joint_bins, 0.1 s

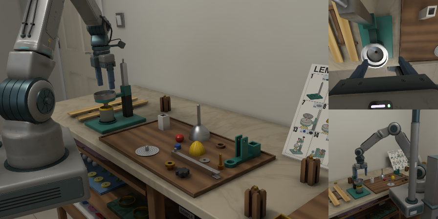R joints -48 27 10 101 -7 52 45, 348 416 182, 2 0 -100, 28 -96 0, 84. Torso joints 575. Camera 77 -929 486, 34 89 -30, 93 -37 -6

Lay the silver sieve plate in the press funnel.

135 123 127 140 129 121 120 102 128
